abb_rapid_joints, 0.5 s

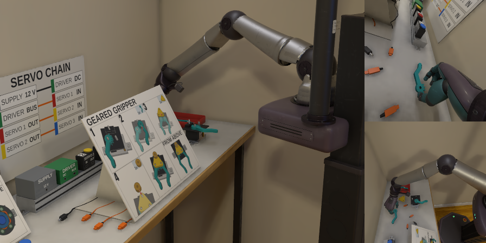R joints 2 75 11 51 33 53 -101, 686 151 37, 0 0 -100, 14 99 0, 21, tips 16 22 124, 15 72 125, 6 43 74, -10 40 66, -21 39 59. Torso joints 737. Base. Camera -795 1275 650, 72 -63 -30, -66 -75 -1
MoveAbsJ [1.6,74.8,11.3,50.7,32.6,53.3,-100.9], vmax, fine, tool0;
g_MoveTo 21.1;
Set_thumb [15.6,21.6,124.1];
Set_index [15.2,72.1,124.9];
Set_middle [6.2,43.3,74.0];
Set_ring [-9.6,39.7,65.6];
Set_little [-21.4,39.3,59.2];
Set_torso [736.8];
Set_base [0.0,0.0,0.0];

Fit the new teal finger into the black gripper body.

MoveAbsJ [1.6,77.9,11.7,48.9,32.5,52.3,-101.8], vmax, fine, tool0;
g_MoveTo 21.4;
Set_thumb [15.6,21.4,124.1];
Set_index [15.2,71.1,124.8];
Set_middle [6.1,43.4,74.2];
Set_ring [-9.6,39.7,65.7];
Set_little [-21.3,39.4,59.2];
Set_base [0.0,0.1,0.0];
